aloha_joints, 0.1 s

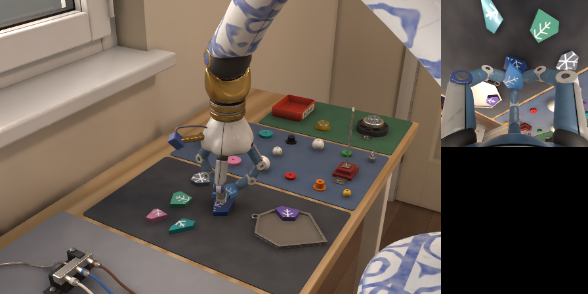R joints -15 41 -34 105 32 43 35, 516 -84 822, 1 0 -100, 32 -95 1, 32, tips 0 -25 132, 20 12 132, -21 11 132. Torso joints 492. Base. Camera 114 586 1322, 47 -75 -47, -85 -52 -1
[-0.266, 0.722, -0.591, 1.827, 0.564, 0.756, 0.613, 0.23, 0.000, -0.025, 0.132, 0.020, 0.012, 0.132, -0.021, 0.011, 0.132, 0.492, 0.000, 0.000, 0.000]

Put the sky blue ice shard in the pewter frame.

[-0.245, 0.613, -0.552, 2.030, 0.532, 0.638, 0.428, 0.12, 0.000, -0.021, 0.129, 0.015, 0.008, 0.129, -0.015, 0.008, 0.129, 0.492, 0.000, 0.000, 0.000]
